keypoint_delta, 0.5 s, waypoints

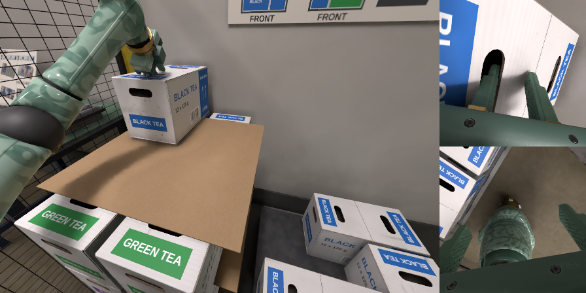R 458 247 -127, -1 100 0, 54 0 -84, 110. L -198 102 591, 0 68 73, 19 -72 67, 32. Base. Head 17 33. Camera 893, 0 55 83, 100 0 0

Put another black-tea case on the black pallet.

R500500497501499502501500502 L496461481502491503504488513 B500500500 E499499
